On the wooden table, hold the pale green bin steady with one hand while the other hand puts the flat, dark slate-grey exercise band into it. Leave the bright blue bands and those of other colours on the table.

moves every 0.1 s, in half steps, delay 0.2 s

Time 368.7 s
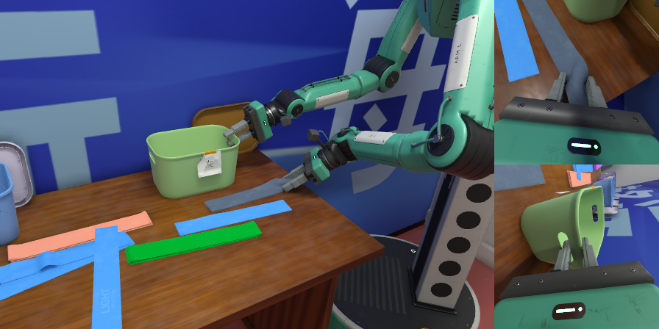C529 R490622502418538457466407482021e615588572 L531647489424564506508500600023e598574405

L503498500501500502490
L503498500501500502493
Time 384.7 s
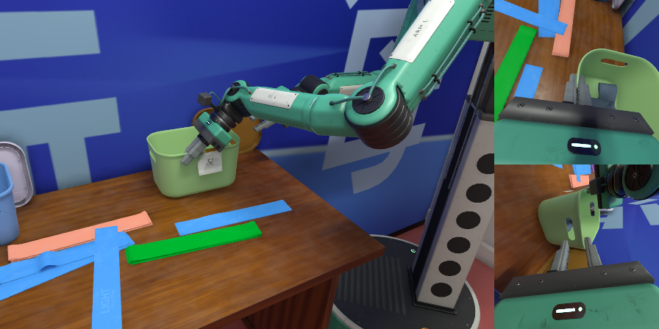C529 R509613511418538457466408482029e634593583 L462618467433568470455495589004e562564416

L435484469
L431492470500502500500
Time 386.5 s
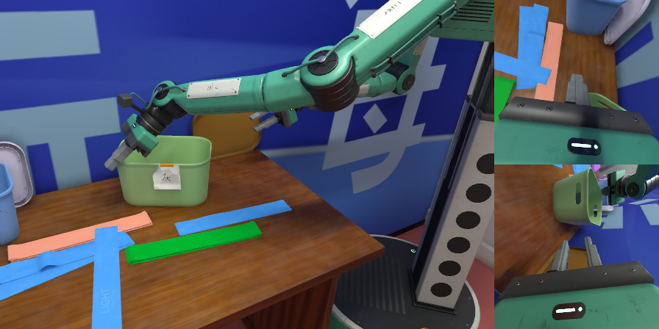C529 R509613511418538457466408482029e634593583 L422615453433568471456495590000e542554432

L537462509503526490500
L544480511504530489500
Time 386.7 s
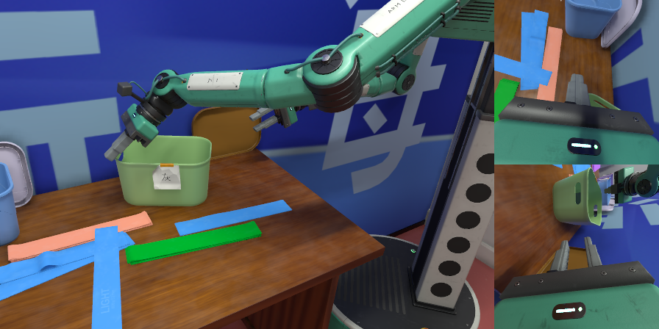C529 R509613511418538457466408482029e634593583 L423610453433569474459495591008e542553429

L547494511504532489500
L548500513504532489500
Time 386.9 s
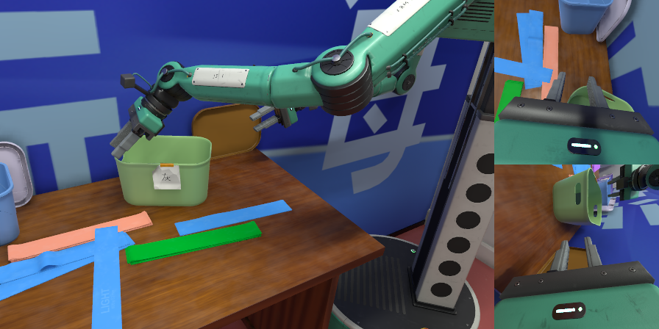C529 R509613511418538457466408482029e634593583 L427607454433572481469495595040e545552422

L545500513503530490500
L536498510503524490500
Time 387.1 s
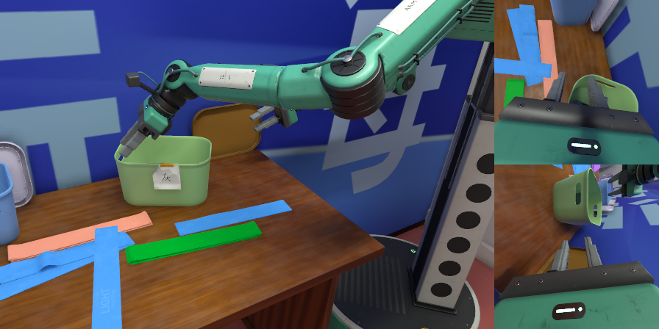C529 R509613511418538457466408482029e634593583 L434607455435576493483495598040e549550413

L526498507502516493500
L514500504
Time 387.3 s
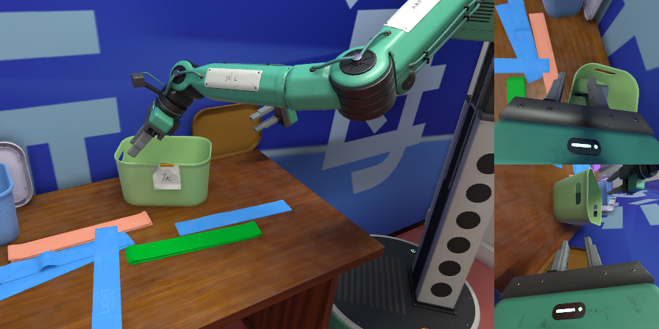C529 R509613511418538457466408482029e634593583 L437607456437577498491495599040e550549410

hold
L504498502500502500500
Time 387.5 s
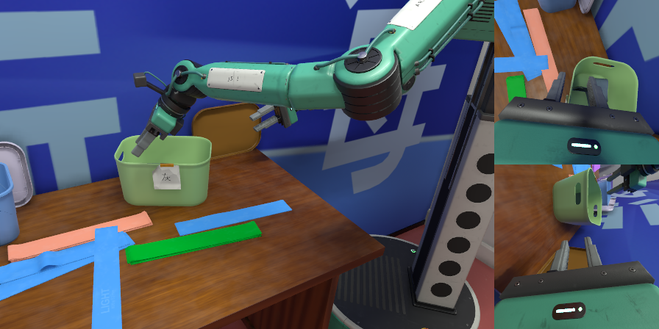C529 R509613511418538457466408482029e634593583 L439607456438579501495494600040e552548408

hold
L503496500
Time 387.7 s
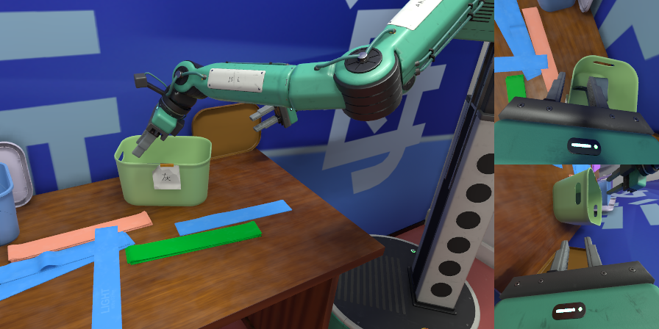C529 R509613511418538457466408482029e634593583 L439607457438579502496494600040e552548407

L500504500
L498528501
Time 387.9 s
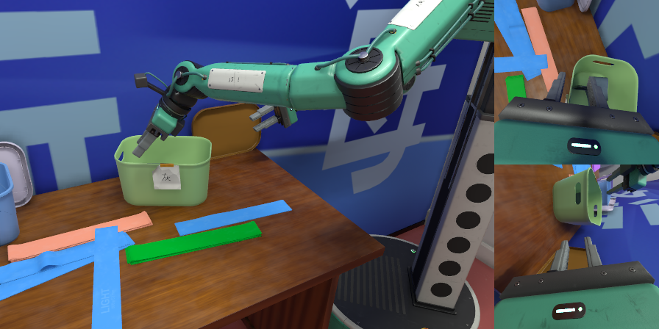C529 R509613511418538457466408482029e634593583 L439607457438579502496494600040e552548407

L497550502
L497556502
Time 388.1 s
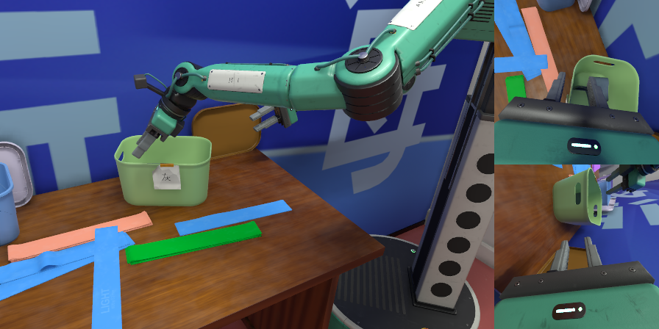C529 R509613511418538457466408482029e634593583 L439610456438579502496494600040e552548408

L496550501
L496540501
